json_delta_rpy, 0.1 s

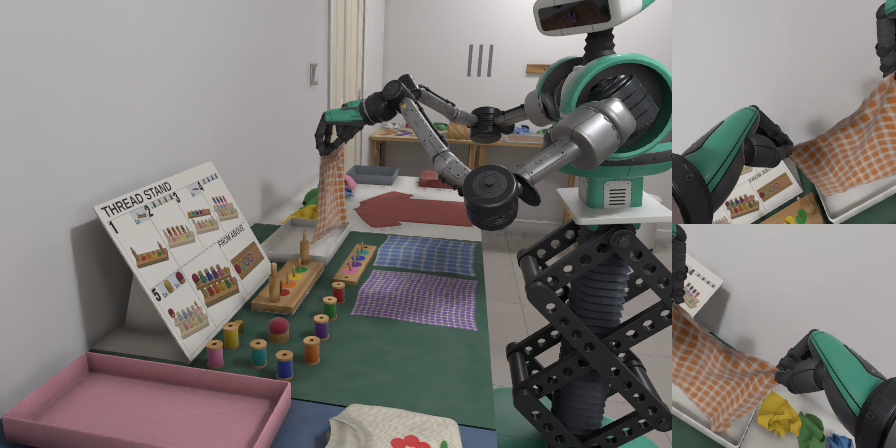R 638 -129 288, 40 14 -91, 90 13 42, 0, tips 14 39 125, 19 50 125, 4 47 125, -13 47 122, -27 48 110. L 633 75 288, 42 -13 -90, -90 10 -43, 0, tips 14 -43 124, 20 -52 126, 4 -46 125, -13 -47 122, -28 -49 109. Base. Camera 331 1307 496, 21 -93 -30, -97 -22 1

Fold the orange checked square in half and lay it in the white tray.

{"right": {"position": {"x": -3.3, "y": -0.7, "z": 1.5}, "rotation": {"roll": -0.7, "pitch": -0.2, "yaw": 0.0}}, "left": {"position": {"x": -2.9, "y": -0.6, "z": 1.5}}}
